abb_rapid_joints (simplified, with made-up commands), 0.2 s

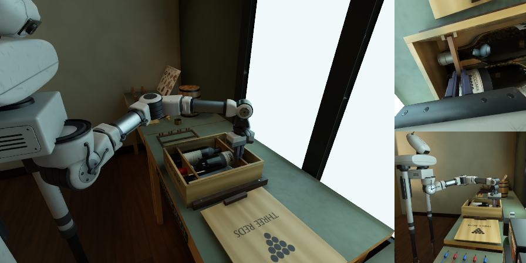R joints -50 98 92 81 82 89 57, 823 99 94, 0 1 -100, -100 -4 0, 7. Torso joints 549. Base. Camera 376 -508 576, 34 83 -44, 92 -38 1
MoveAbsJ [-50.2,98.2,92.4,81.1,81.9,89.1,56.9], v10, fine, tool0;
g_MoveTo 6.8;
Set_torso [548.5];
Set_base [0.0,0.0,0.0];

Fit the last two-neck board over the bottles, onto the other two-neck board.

MoveAbsJ [-50.2,98.1,92.4,81.1,82.0,88.9,57.0], v10, fine, tool0;
g_MoveTo 33.8;
